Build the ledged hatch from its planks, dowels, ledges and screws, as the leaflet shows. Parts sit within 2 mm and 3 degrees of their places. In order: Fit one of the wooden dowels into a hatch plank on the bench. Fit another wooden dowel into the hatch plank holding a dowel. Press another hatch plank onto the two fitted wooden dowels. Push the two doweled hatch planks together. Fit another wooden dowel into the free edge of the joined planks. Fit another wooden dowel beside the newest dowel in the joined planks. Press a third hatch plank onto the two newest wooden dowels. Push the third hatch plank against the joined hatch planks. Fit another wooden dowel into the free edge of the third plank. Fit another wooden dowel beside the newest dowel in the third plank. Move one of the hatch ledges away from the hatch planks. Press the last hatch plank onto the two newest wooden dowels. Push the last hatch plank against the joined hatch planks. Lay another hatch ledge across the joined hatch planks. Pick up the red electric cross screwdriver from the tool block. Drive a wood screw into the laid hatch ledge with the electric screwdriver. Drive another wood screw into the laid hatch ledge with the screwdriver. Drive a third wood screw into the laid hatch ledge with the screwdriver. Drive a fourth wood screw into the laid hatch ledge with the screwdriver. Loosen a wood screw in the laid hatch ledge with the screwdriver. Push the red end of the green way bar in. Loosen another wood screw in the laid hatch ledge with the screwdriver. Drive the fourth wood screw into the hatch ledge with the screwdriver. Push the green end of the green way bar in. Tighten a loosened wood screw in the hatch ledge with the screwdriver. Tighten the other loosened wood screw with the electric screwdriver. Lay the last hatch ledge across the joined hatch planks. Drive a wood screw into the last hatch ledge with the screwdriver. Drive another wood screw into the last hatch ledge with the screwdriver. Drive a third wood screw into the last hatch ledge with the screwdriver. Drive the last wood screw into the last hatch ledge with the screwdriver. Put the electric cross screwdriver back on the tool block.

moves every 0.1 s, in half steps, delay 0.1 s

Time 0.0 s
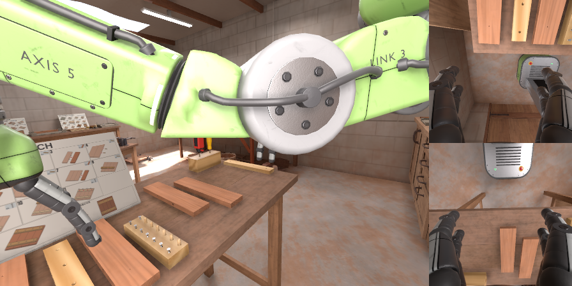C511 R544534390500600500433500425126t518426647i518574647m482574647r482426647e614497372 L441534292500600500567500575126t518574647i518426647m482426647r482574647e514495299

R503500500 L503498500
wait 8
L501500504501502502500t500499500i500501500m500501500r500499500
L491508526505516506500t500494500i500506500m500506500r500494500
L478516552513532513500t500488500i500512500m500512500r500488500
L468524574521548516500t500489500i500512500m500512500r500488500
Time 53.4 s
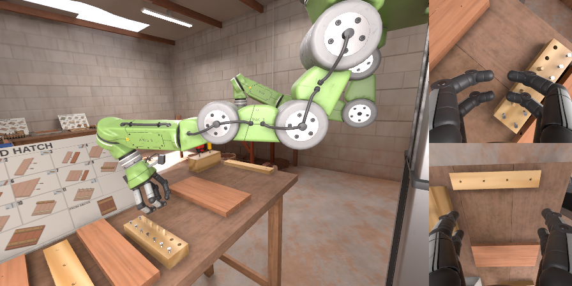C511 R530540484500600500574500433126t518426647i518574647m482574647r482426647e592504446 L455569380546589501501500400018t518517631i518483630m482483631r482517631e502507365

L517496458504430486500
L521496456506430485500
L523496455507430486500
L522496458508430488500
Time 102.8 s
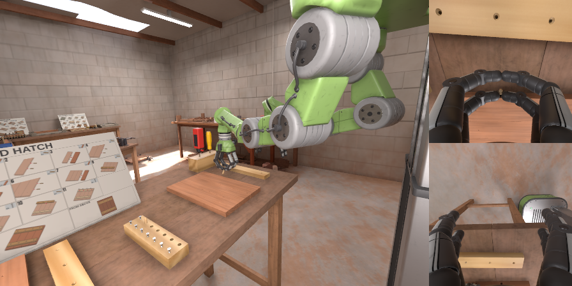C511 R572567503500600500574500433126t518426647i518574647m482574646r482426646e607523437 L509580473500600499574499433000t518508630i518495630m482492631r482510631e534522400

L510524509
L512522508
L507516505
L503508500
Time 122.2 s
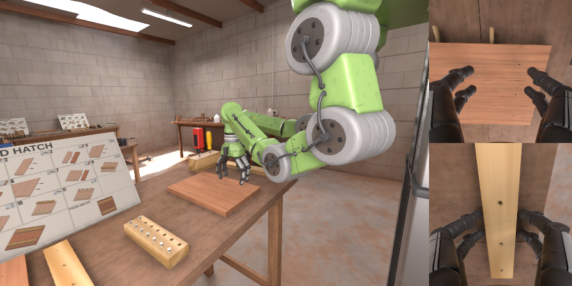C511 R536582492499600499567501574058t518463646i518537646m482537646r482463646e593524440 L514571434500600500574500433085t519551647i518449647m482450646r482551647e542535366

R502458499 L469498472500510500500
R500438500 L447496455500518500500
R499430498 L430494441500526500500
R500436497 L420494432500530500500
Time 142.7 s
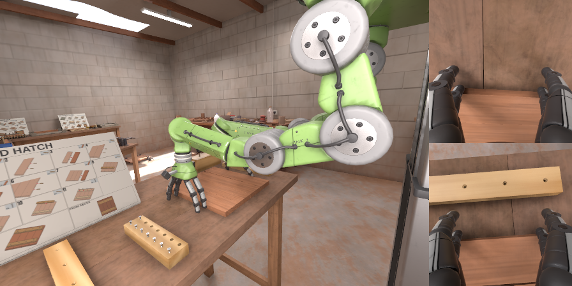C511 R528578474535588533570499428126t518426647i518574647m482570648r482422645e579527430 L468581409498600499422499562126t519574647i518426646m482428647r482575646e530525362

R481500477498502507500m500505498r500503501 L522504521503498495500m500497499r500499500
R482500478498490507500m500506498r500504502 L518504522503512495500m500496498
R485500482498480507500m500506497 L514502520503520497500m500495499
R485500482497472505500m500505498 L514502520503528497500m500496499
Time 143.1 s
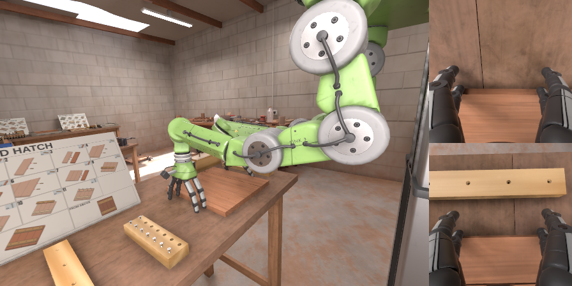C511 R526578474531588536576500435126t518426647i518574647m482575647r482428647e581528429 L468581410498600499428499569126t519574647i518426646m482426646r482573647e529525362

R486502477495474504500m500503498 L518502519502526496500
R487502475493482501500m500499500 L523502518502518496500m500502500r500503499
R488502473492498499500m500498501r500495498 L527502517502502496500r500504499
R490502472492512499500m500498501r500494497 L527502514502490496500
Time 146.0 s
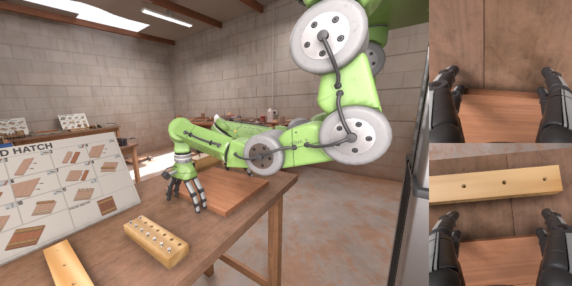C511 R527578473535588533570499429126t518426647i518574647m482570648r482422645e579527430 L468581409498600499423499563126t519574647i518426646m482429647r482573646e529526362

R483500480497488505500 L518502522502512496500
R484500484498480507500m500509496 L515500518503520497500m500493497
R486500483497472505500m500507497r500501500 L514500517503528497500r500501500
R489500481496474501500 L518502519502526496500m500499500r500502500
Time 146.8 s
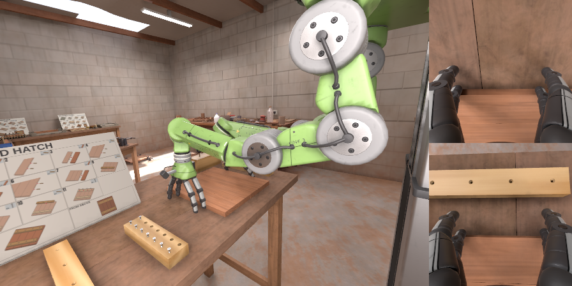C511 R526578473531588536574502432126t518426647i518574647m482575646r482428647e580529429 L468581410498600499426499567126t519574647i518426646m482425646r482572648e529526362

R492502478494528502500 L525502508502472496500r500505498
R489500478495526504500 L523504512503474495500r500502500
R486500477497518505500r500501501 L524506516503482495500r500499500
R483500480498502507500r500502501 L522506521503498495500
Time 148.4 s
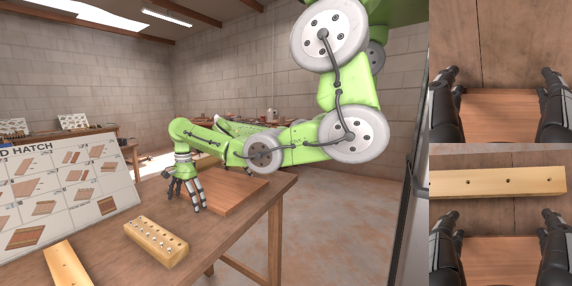C511 R526578473531588535574501433126t518426647i518574647m482572648r482427647e580528429 L468581410498600499426499567126t519574647i518426646m482427647r482574647e529525362

Lm500499499
Rm500504498r500494497 Lr500500499
Lr500500499
R490502485 Lm500499500r500501500
Rm500505498r500493497 Lr500501500
hold
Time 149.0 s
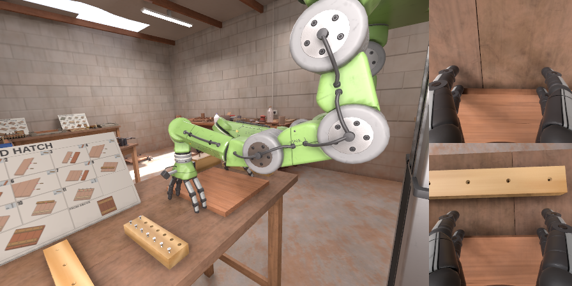C511 R526578473531588536574501433126t518426647i518574647m482573647r482427647e581528429 L468581410498600499426499567126t519574647i518426646m482427647r482573647e529525362

hold
Rm500505498
Rr500492496
Rm500505498 Lm500499500
R493504485m500506498 L516502510t500497500i500504501m500502500r500498500
R497504490r500491496 L512502505t500492500i500509501m500508500r500492500
R502504496m500506497 L506502501t500489500i500513501m500511500r500489500
R506500501 L502498496t500490499i500511499m500512500r500487500
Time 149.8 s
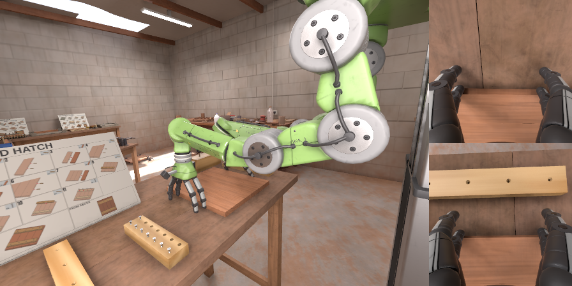C511 R527578473531589535574501433126t518426647i518574647m482574647r482426646e581529429 L468581410499600500426499568115t519566647i518434647m482430646r482570646e529525362

R510494502 L498488494t500492499i500510499m500513500r500486500
R510474502498500501500 L496470493500498500500t500494499i500510499m500512500r500487500
R510456502498500501500m500499500r500500501 L492452491500496500500t500495500i500512500m500512500r500487500
R524456504494500505500m500496502r500505503 L480452483500488500500t500495500i500512500m500513500r500487500
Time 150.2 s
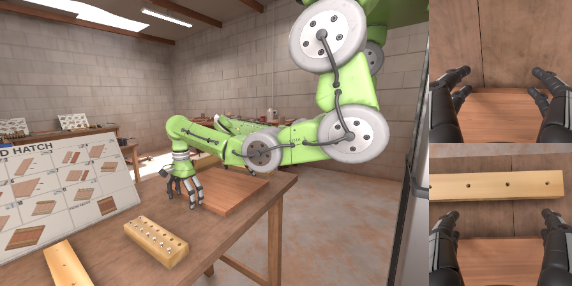C511 R528574474530589533574500433126t518426647i518574647m482578644r482419643e582527429 L467576408500600500425500566092t519556646i518448646m482446646r482553646e529523362

R542464504488500510500r500507503 L463464474500478500500t500494500i500512500m500513500r500487500
R565476506482500515500 L445478465500468500500t500492500i500505500m500512500r500494500
R580484509477502519500r500503501 L434484458500462500500t500491500i500505500m500505500r500494500
R590492511474502522500 L430490454500460500500t500491500i500504500m500504500r500496500
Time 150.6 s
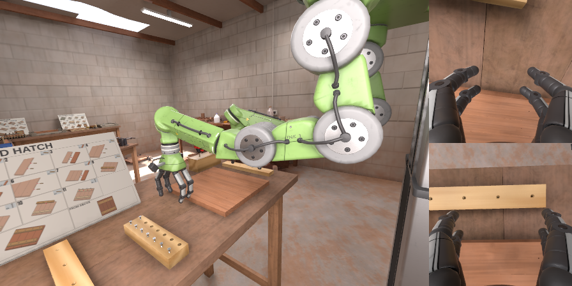C511 R539569475520595523574500433126t518426647i518574647m482575646r482426646e595526428 L457571402500600500413500550074t519547646i518458646m482460646r482542646e522520362

R590494511474500522500 L432492453500460500500t500491500i500504500
R586494509477500522500 L435492453500460500500t500493500i500515499m500515499r500486499
R580494509477500519500 L436492452500460503500t500499500i500501500m500501500r500499500
R563496507483502514500 L441492448500460503500t500499500
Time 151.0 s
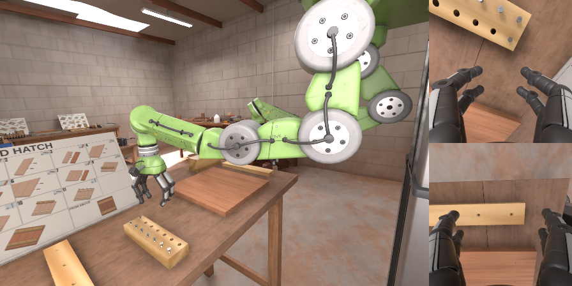C511 R554567477506600508574501433126t518426647i518574647m482575646r482426647e606528426 L444570393501600500404501527056t519539646i518466646m482467646r482533646e515519361

R544498505488500510500 L444492445498460501500
R523500502 L446492441498460501500
R508500501497500500500 L450492440500462503500i500499500
L455492436501460502500
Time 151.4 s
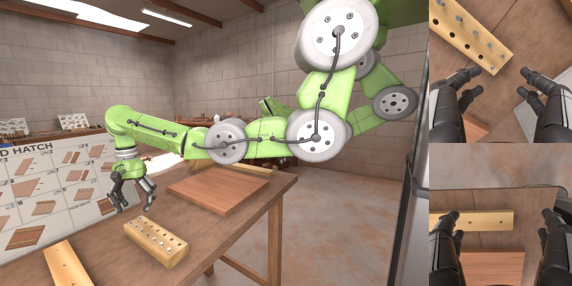C511 R561567478500600500574500433126t518426647i518574647m482575646r482426647e612528424 L432568380500600500400500495061t519539646i518462646m482462646r482538646e505517358

L458490434501460502500
L464492429498460501500
L468492428498460501500
L473492424498460501500
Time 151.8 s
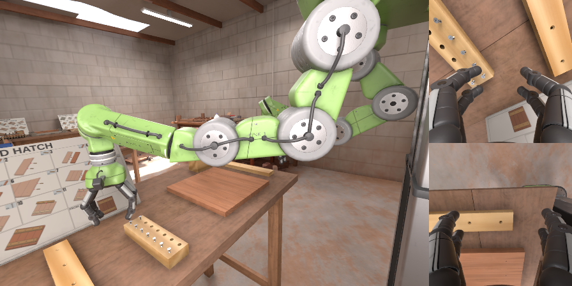C511 R561567478500600500574500433126t518426647i518574647m482575646r482426647e612528424 L424567368500600500405500470061t519539646i518462646m482462646r482538646e500516354

L476490421500460500500
L479490419500460500500
L480492420498462501500
L483492423498464501500
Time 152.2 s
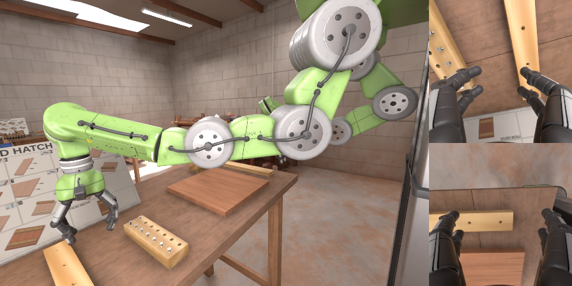C511 R561567477500600500574500433126t518426647i518574647m482575646r482426647e612528424 L418566350500600500419501442061t519539646i518462646m482462646r482538646e495514346

L484492428498466501500
L487492443500472500500
L492494462500480500500
R503500500 L497496481498490501500
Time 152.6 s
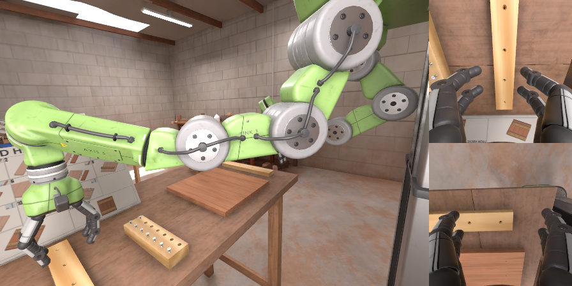C511 R561567477500600500574500433126t518426647i518574647m482575646r482426647e612528424 L415565338501600501432501426061t519539646i518462646m482462646r482538646e492513341

hold
hold
hold
hold
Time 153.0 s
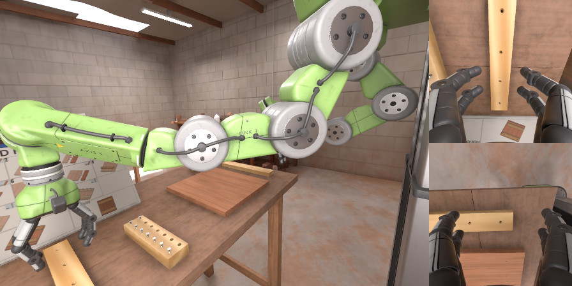C511 R561567478500600500574500433126t518426647i518574647m482575646r482426647e612528424 L415565337500600500433500426061t519539646i518462646m482462646r482538646e492513341

hold
L503522500
L503546500
L503558500e503538500
L501556502501500502500e503534500
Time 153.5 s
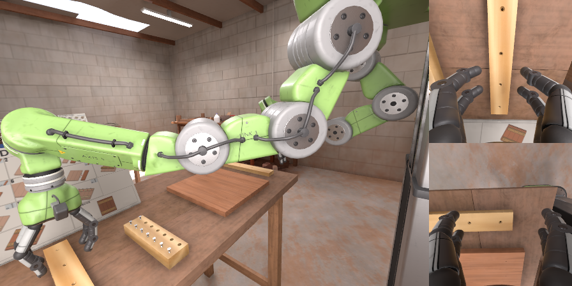C511 R561567477500600500574500433126t518426647i518574647m482575646r482426647e612528424 L415571337500600500433500426061t519539646i518462646m482462646r482538646e492517341

L503552500
L503540500
L503524500
hold
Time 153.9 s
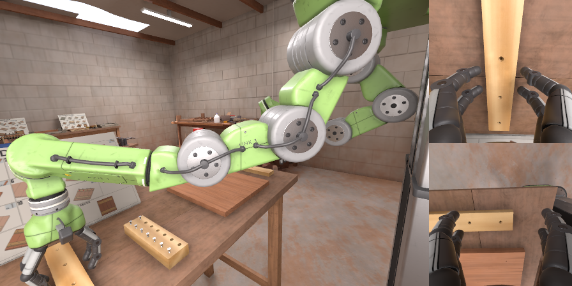C511 R561567477500600500574500433126t518426647i518574647m482575646r482426647e612528424 L415581337500600500433500426061t519539646i518462646m482462646r482538646e492521341

L503498500
hold
Lt500497500i500503500m500503500r500497500
Lt500492500i500508500m500508500r500492500
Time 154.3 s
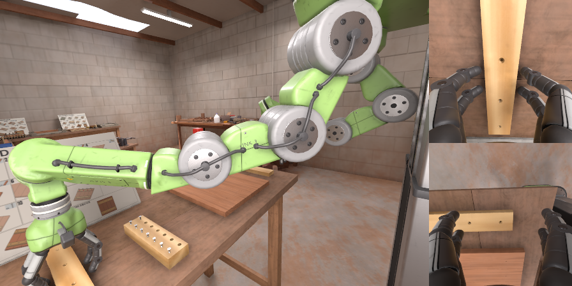C511 R561567477500600500574500433126t518426647i518574647m482575646r482426647e612528424 L415581337500600500433500426061t519538646i518462646m482462646r482538646e492521341

Lt500488500i500512500m500512500r500488500
Lt500497500i500505500m500505500r500495500
Lt500486496i500521494m500522494r500479494
Lt500473489i500539483m500539483r500461483
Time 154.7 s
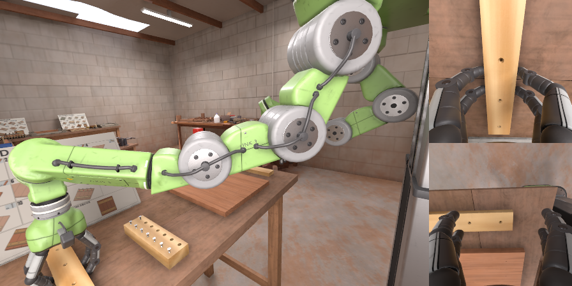C511 R561567477500600500574500433126t518426647i518574647m482575646r482426647e612528424 L415581337500600500433500426047t519532647i518468647m482468647r482531647e492521341

L503494500t500464484i500548474m500549474r500451474
L503472500t500466485i500547475r500452475
L504446502r500453476
L511430507500496500500
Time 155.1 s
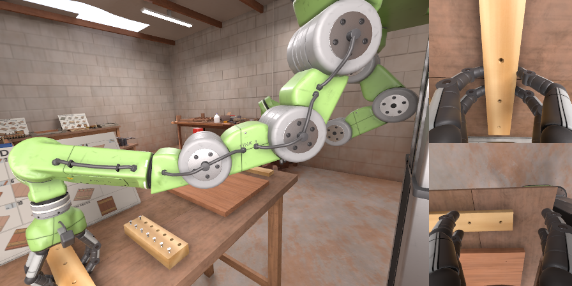C511 R561567477500600500574500433126t518426647i518574647m482575646r482426647e612528424 L415578337500600500433500426043t519529645i518470646m482470646r482529646e493520341

L520428515500492500500
L537440529500486500500
L553454542500478500500
L571476558500470497500
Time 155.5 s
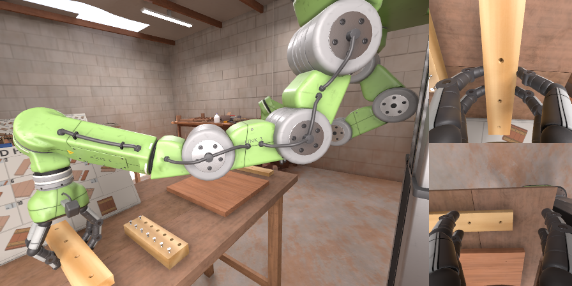C511 R561567477500600500574500433126t518426647i518574647m482575646r482426647e612528424 L420566341499600500439499421043t519529645i518470646m482470646r482529646e498519343

L583490569500464497500
L590500574500462497500
L591502575502462499500e572522524
L590502574502462499500
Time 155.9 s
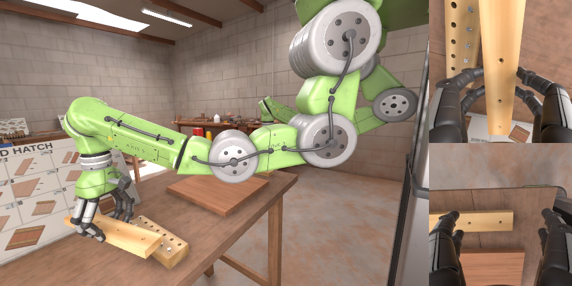C511 R561567477500600500574500433126t518426647i518574647m482575646r482426647e612528424 L434564353499600500457499410043t519529645i518470646m482470646r482529646e509523347

L591502575500462497500
L591502575500462497500
L590502574500462497500
L590502574503462497500
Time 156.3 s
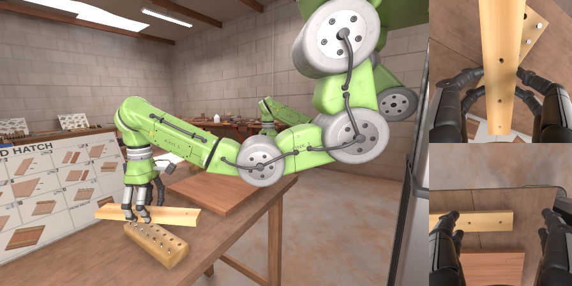C511 R561567478500600500574500433126t518426647i518574647m482575646r482426647e612528424 L452564368498600500483499402043t519529645i518470646m482470646r482529646e523528351

L590504574503462497500
L590502574502462499500
L591502572500462497500
L591502572500462497500
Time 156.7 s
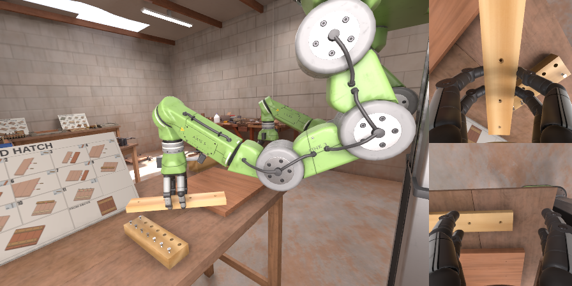C511 R561567478500600500574500433126t518426647i518574647m482575646r482426647e611528424 L472565385498600500513500401043t519529645i518470646m482470646r482529646e537531352

L590504574502462499500
L589504572502462499500
L590504571502462499500
L591502572502462499500
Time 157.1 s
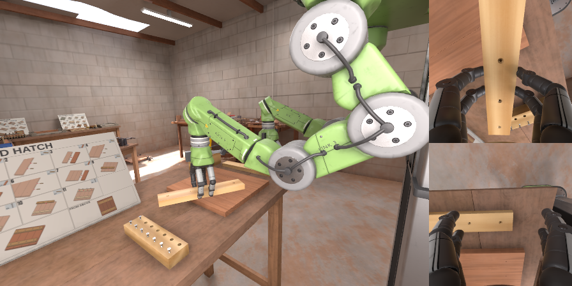C511 R561567478500600500574500433126t518426647i518574647m482575646r482426647e611528424 L489566400499600499539500408043t519529645i518470646m482470646r482529646e544532352

L591502572503462497500
L589502572503460497500
L587504570502462499500
L577512561502468499500
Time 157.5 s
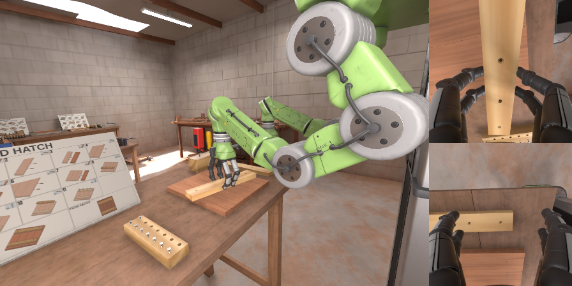C511 R561567478500600500574500433126t518426647i518574647m482575646r482426647e611528424 L507566415499600500563501422043t519529645i518470646m482470646r482529646e546532355

L560522547502476499500
L536532527502484499500
L516538510
L503526500
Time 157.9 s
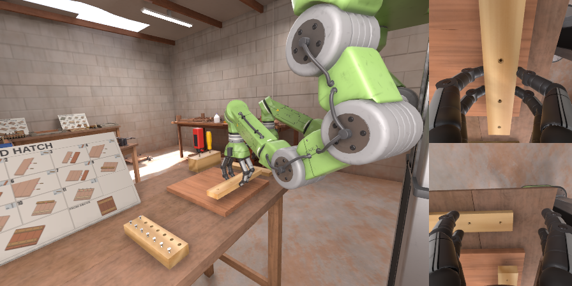C511 R561567478500600500574500433126t518426647i518574647m482575646r482426647e611528424 L517572424499600499574500433043t519529645i518470646m482470646r482529646e546538358

hold
hold
hold
hold
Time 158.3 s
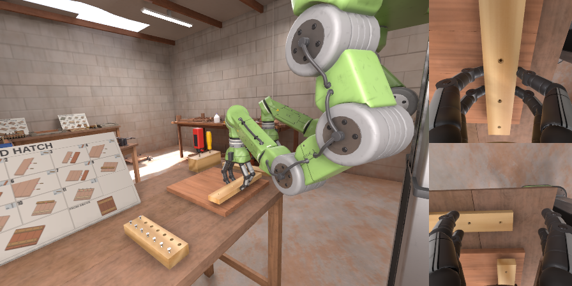C511 R561567478500600500574500433126t518426647i518574647m482575646r482426647e612528424 L517574424499600500574501433043t519529645i518470646m482470646r482529646e546539358

hold
L500500497
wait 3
L500506497
L500514497
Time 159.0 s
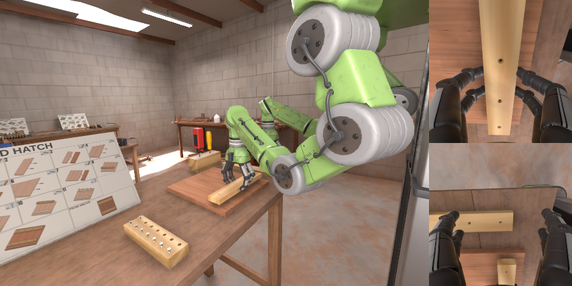C511 R561567478500600500574500433126t518426647i518574647m482575646r482426647e611528424 L517574424499600500574501433043t519529645i518470646m482470646r482529646e546539358

L502516499
L502510499e500504497
L502504499e500498497
Le499498498
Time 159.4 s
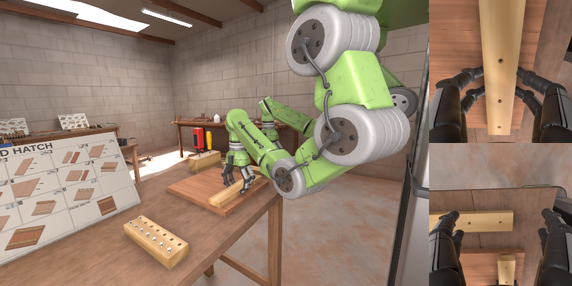C511 R561567478500600500574500433126t518426647i518574647m482575646r482426647e612528424 L517577424499600500574500432043t519529645i518470646m482470646r482529646e546541357

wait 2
Lt500475491i500538484m500538484r500463485
Lt500491498i500514497m500514497r500486497
Lt500501500i500500501m500500501r500500501
Lt500501500i500499500m500499500r500501500
Lt500501500i500499500m500499500r500501500
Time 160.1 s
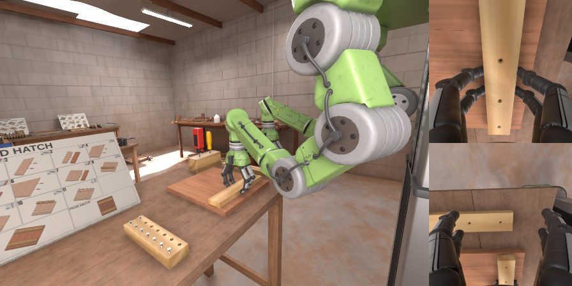C511 R561567478500600500574500433126t518426647i518574647m482575646r482426647e612528424 L517577424499600500574501433047t519531646i518468647m482468647r482531646e546541357

Lt500502500i500499500m500499500r500501500
Lt500505500i500495500m500495500r500506500
Lt500506501i500494500m500494500r500507500
Li500495500m500495500r500505500
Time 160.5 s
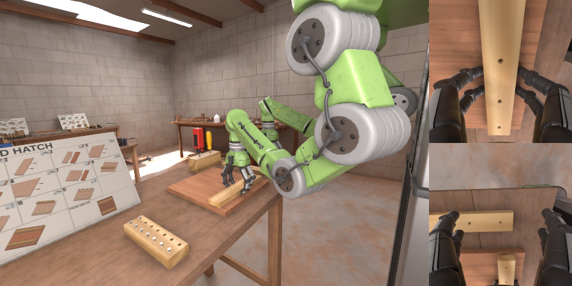C511 R561567478500600500574500433126t518426647i518574647m482575646r482426647e612528424 L517577424499600500574500433056t519536646i518464646m482464647r482536646e546541357

Li500498500m500498500
L500496497
L499474498
L497454500500504500500
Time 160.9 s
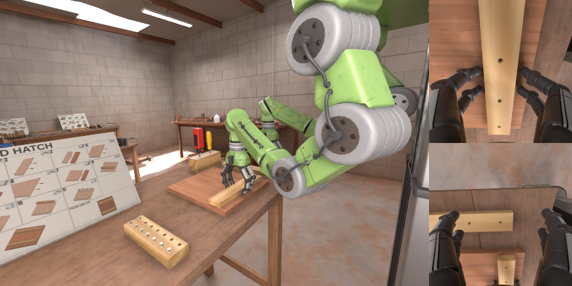C511 R561567478500600500574500433126t518426647i518574647m482575646r482426647e612528424 L517577424499600500574500432060t519538647i518462646m482462647r482538646e546541357

L488452502500512500500
L477466504500520500500
L462478508500528500500
L454488510500534500500
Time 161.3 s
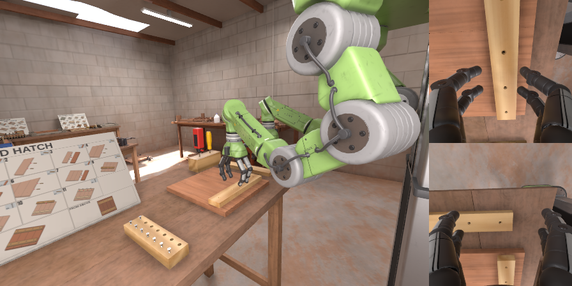C511 R561567478500600500574500433126t518426647i518574647m482575646r482426647e612528424 L513568425499600500564500423060t519538647i518462646m482462647r482538646e544533360

L449494511500538500500
L449496511500538500500
L449496511501538502500
L452498511501538502500
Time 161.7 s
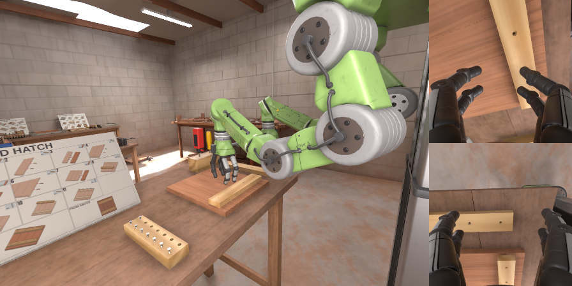C511 R561567478500600500574500433126t518426647i518574647m482575646r482426647e612528424 L502567427500600500541500409060t519538647i518462646m482462647r482538646e539530365

L452498511500538500500
L449498511500538500500
L449498511501540502500
L452498511501538502500
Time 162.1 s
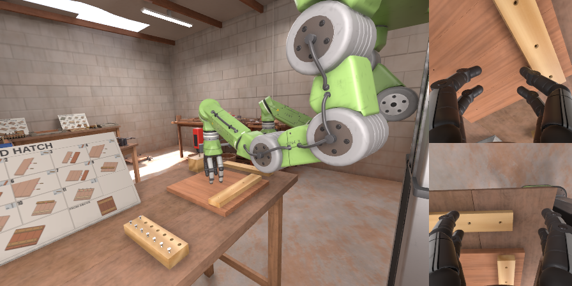C511 R561567478500600500574500433126t518426647i518574647m482575646r482426647e612528424 L491567430500600500514500401060t519538647i518462646m482462647r482538646e534528370

L458498509501534502500
L465498508501528502500
L474498503501520502500
L484498503500512500500
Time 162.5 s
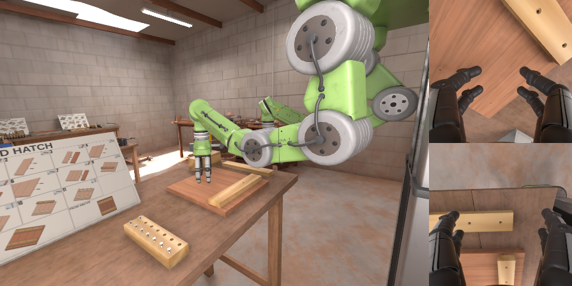C511 R561567478500600500574500433126t518426647i518574647m482575646r482426647e612528424 L484567432500600500494500400060t519538647i518462646m482462647r482538646e529526373

L491498502500506500500
L497498500
hold
hold
B500500497
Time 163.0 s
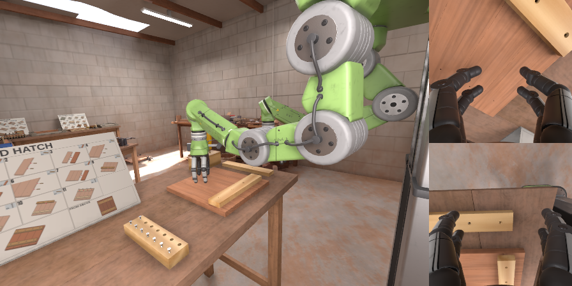C511 R561567478500600500574500433126t518426647i518574647m482575646r482426647e612528424 L482567432500600500491500400060t519538647i518462646m482462647r482538646e528525374

B500498486
B501496471
B501493455
B501491443
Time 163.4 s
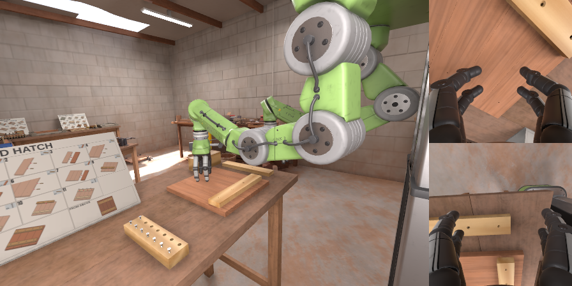C511 R566567479500600500571500430126t518426647i518574647m482575646r482426647e614528424 L485567437501600500487500401060t519538647i518462646m482462647r482538646e529525377

B501490433
B501489427
B501489424
B501489426
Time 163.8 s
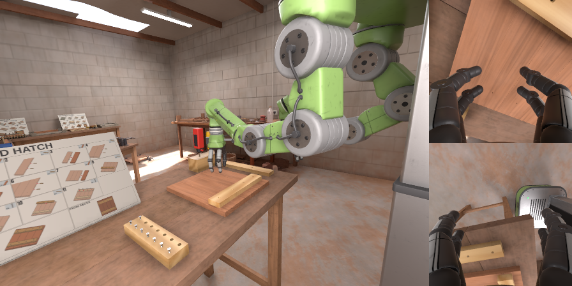C511 R589567487500600500558500418126t518426647i518574647m482575646r482426647e627528424 L502567460500600500470500405060t519538647i518462646m482462647r482538646e534525393

B501490430
B501490438
B500492449
B500494463
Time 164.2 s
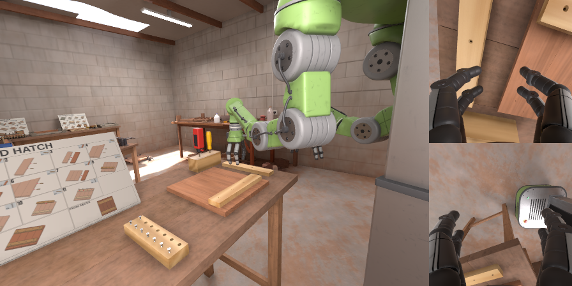C511 R619567490500600500538500408126t518426647i518574647m482575646r482426647e642528420 L528567483500600500450500414060t519538647i518462646m482462647r482538646e546525411

B500497478
hold
hold
hold
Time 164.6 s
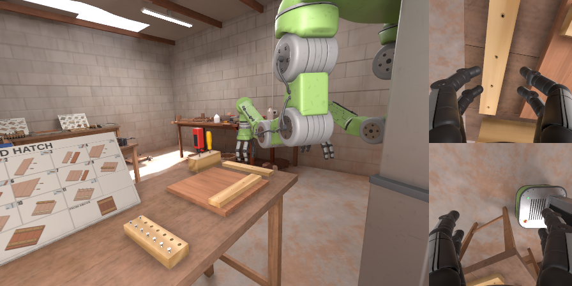C511 R627567490500600500533500406126t518426647i518574647m482575646r482426647e645528418 L536567487500600500445500417060t519538647i518462646m482462647r482538646e548525414

hold
hold
hold
L493472501500504500500
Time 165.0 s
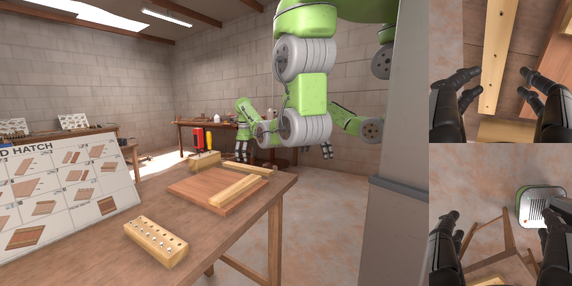C511 R626567490500600500533500406126t518426647i518574647m482575646r482426647e645528419 L535567487500600500445500417060t519538647i518462646m482462647r482538646e548525414

L481442503500508500500
L459420510500518500500
L439418517500526500500
L424418521500532500500
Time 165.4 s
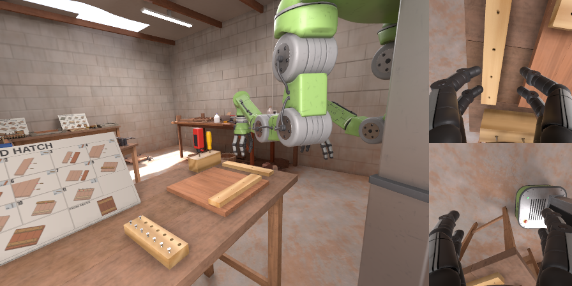C511 R626567490500600500533500406126t518426647i518574647m482575646r482426647e645528419 L529556489500600500438500422060t519538647i518462646m482462647r482538646e544515418

L420422522500536500500
L417422522501536502500
L417422522501536502500
L417422522501536502500
